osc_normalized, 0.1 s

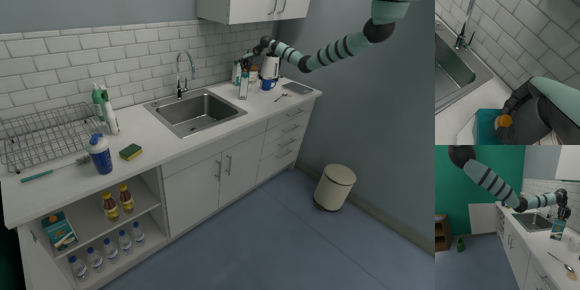R 717 33 1121, 0 0 -100, 98 21 1, 19, tips 16 31 124, 22 63 125, 5 65 125, -12 59 122, -31 60 109. Base. Camera -411 1238 1654, 61 -53 -59, -63 -78 5

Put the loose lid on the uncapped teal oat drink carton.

[0.005, 0.001, 0.001, 0.000, 0.000, 0.000, 0.92, 0.000, 0.000, 0.000, 0.000, 0.000, 0.000, 0.000, 0.000, 0.000, 0.000, 0.000, 0.000, 0.000, 0.000, 0.000, 0.000, 0.000, 0.000]
